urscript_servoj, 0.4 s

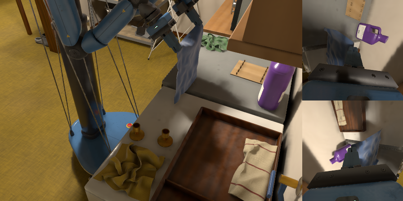R joints -27 -2 136 -18 -93 -71, 485 -92 1133, 70 1 -71, -71 0 -70, 2. L joints -16 -4 140 -11 -93 -79, 486 139 1135, 69 1 -72, 72 0 69, 2. Torso joints 795. Base. Camera 776 -864 1610, -34 66 -67, 89 46 0
servoj([-0.4744, -0.0283, 2.3799, -0.3217, -1.6226, -1.2440]) # right
rq_move(250) # right
servoj([-0.2793, -0.0684, 2.4373, -0.1954, -1.6220, -1.3745]) # left
rq_move(250) # left
set_torso([0.795])
set_base([0.000, 0.000, 0.0000])

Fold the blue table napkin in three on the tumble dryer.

servoj([-0.4707, -0.0294, 2.3806, -0.3195, -1.6218, -1.2455]) # right
rq_move(248) # right
servoj([-0.2831, -0.0668, 2.4362, -0.1977, -1.6232, -1.3728]) # left
rq_move(247) # left
set_base([-0.014, 0.080, 0.0020])
